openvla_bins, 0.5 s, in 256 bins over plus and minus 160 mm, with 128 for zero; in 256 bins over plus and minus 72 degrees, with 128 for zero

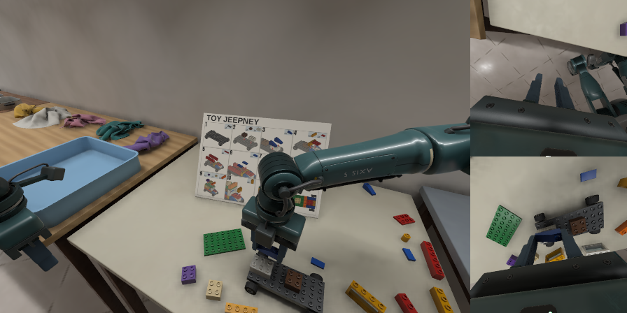R 72 206 417, 1 84 54, 86 27 -43, 47. L -350 185 345, 0 85 53, 89 24 -39, 26. Base. Camera 489, 0 -85 -53

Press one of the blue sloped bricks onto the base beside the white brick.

113 148 114 128 122 124 86 128 128 128 128 128 128 60 128 128 128
